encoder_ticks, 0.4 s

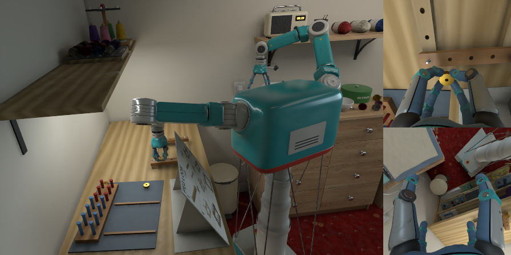R joints 136 57 -122 103 -47 70 140, 429 -197 310, 0 0 -100, 0 100 0, 126, tips 0 -73 123, 72 0 123, 0 72 123, -72 0 123. L joints 65 99 -89 117 -90 60 -36, 338 471 70, -1 0 -100, 38 -93 0, 20, tips 0 15 122, 16 0 123, 0 -18 122, -17 0 122. Torso joints 440. Base. Camera -775 790 792, 82 -37 -44, -43 -90 -5
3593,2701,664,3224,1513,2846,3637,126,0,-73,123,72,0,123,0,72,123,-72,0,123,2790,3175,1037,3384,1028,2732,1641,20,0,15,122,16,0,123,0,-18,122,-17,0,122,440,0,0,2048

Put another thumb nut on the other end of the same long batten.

3592,2701,664,3223,1513,2846,3636,126,0,-73,123,72,0,123,0,72,123,-72,0,123,2877,2991,1032,3298,1025,2794,1768,5,0,-5,110,-13,0,102,0,10,104,12,0,103,440,0,0,2048
